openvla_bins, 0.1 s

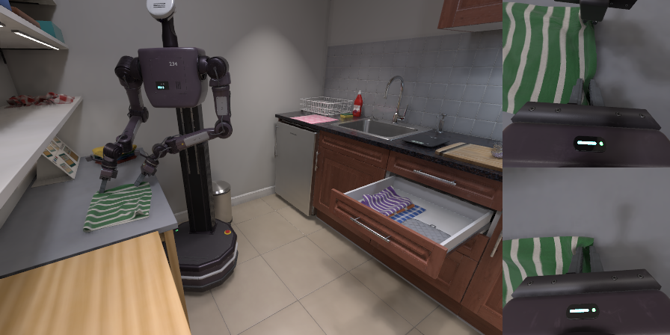R -744 113 1202, -33 93 12, -43 -27 86, 13. L -599 84 1266, -55 83 -2, -43 -26 87, 13. Base. Camera 1356, -2 -92 -39

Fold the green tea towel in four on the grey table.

128 128 127 125 129 127 21 128 128 127 125 129 127 23 128 128 128
